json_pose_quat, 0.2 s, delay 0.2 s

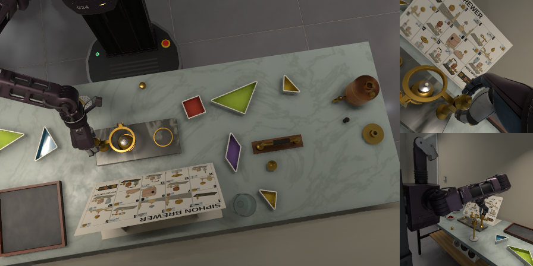R 534 -73 132, -1 0 -100, 100 2 -1, 31, tips 13 17 104, 20 61 105, 6 61 105, -8 34 55, -18 33 50. Base. Camera 760 234 1266, -17 3 -98, 16 99 0
{"arm": {"position": [0.534, -0.073, 0.132], "rotation": [0.003, -0.700, -0.714, 0.005], "gripper": 0.031, "thumb": [0.013, 0.017, 0.104], "index": [0.020, 0.061, 0.105], "middle": [0.006, 0.061, 0.105], "ring": [-0.008, 0.034, 0.055], "little": [-0.018, 0.033, 0.050]}, "base": [0.000, 0.000, 0.000]}

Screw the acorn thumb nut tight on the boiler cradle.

{"arm": {"position": [0.533, -0.073, 0.132], "rotation": [0.003, -0.404, -0.915, 0.005], "thumb": [0.012, 0.018, 0.104], "little": [-0.017, 0.033, 0.050]}}
